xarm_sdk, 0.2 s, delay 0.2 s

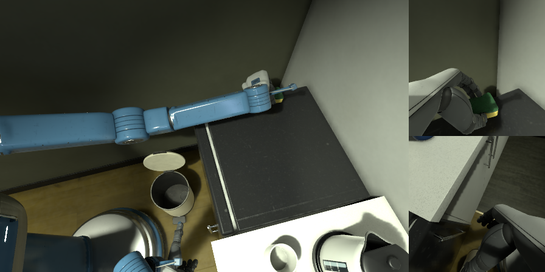R 553 -68 807, 37 59 -72, 6 -79 -61, 136, tips 21 -16 175, 30 148 177, 6 149 178, -18 150 173, -40 147 146. L 1042 427 929, 47 5 -88, -3 -100 -7, 46, tips 21 -31 176, 34 -98 178, 9 -99 178, -14 -57 86, -30 -57 77. Camera 670 -101 1722, 5 45 -89, 97 -23 -6
right.set_servo_cartesian([553.5, -67.7, 806.9, -139.9, -19.1, -10.8])
right.set_gripper_position(850)
right.move_thumb(21.3, -15.5, 175.3)
right.move_index(29.9, 148.5, 177.0)
right.move_middle(5.7, 149.2, 177.9)
right.move_ring(-17.8, 149.7, 172.7)
right.move_little(-39.9, 147.1, 145.8)
left.set_servo_cartesian([1042.4, 426.8, 928.7, -175.2, -27.9, -3.8])
left.set_gripper_position(289)
left.move_thumb(21.3, -31.2, 176.2)
left.move_index(33.6, -98.3, 177.6)
left.move_middle(9.1, -99.5, 177.6)
left.move_ring(-13.8, -57.1, 85.7)
left.move_little(-29.8, -57.1, 76.7)

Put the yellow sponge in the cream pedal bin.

right.set_servo_cartesian([553.6, -67.6, 806.7, -139.9, -19.1, -10.8])
right.move_thumb(21.2, -15.5, 175.3)
right.move_index(29.9, 148.4, 177.0)
right.move_middle(5.6, 149.1, 178.0)
right.move_little(-39.9, 147.0, 145.9)
left.set_servo_cartesian([1022.8, 426.2, 955.6, -175.3, -27.8, -3.8])
left.set_gripper_position(187)
left.move_thumb(21.3, -38.2, 175.2)
left.move_index(33.5, -95.6, 177.6)
left.move_middle(8.7, -95.1, 176.5)
left.move_ring(-13.7, -58.5, 80.3)
left.move_little(-30.2, -58.7, 72.6)
